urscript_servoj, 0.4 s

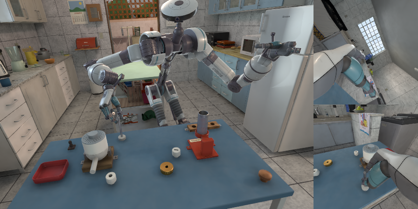R joints 139 137 -116 141 45 -55 83, 390 -578 933, 44 27 -86, 52 -86 0, 10, tips 21 37 153, 23 80 154, 9 54 92. L joints 62 31 -10 115 83 -40 69, 738 104 1262, 1 -99 17, -100 -2 -8, 119, tips 21 14 152, 30 -130 154, 6 -130 154. Torso joints 420. Camera 1193 -757 1388, -80 42 -44, 49 87 -5
servoj([2.4311, 2.3916, -2.0207, 2.4537, 0.7868, -0.9637, 1.4535]) # right
rq_move(234) # right
set_thumb([0.021, 0.037, 0.153]) # right
set_index([0.023, 0.080, 0.154]) # right
set_middle([0.009, 0.054, 0.092]) # right
servoj([1.0757, 0.5485, -0.1695, 2.0031, 1.4550, -0.7022, 1.1971]) # left
rq_move(0) # left
set_thumb([0.021, 0.014, 0.152]) # left
set_index([0.030, -0.130, 0.154]) # left
set_middle([0.006, -0.130, 0.154]) # left
set_torso([0.420])

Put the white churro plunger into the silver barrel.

servoj([2.4134, 2.3817, -2.0172, 2.4523, 0.7853, -0.9521, 1.4663]) # right
rq_move(239) # right
set_thumb([0.021, 0.039, 0.154]) # right
set_index([0.023, 0.077, 0.155]) # right
servoj([1.0781, 0.5488, -0.1692, 2.0035, 1.4543, -0.7029, 1.1993]) # left
set_thumb([0.021, 0.013, 0.152]) # left
set_torso([0.419])
